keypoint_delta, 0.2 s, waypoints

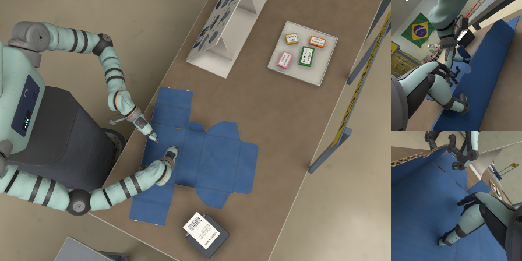R -192 1631 396, 1 100 1, 39 -1 92, 59, tips 13 -11 102, 13 86 104, 5 37 62. L -269 1580 467, 22 96 -19, -72 29 63, 29, tips 14 -11 91, 13 -68 91, 5 -37 63. Base. Camera 2422, -6 95 30, 100 6 0

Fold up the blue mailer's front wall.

R500511499504499512493501485t499505501i501487503m500500500 L524510513504498494498500500t499500500i500500500m500500500 B500500500
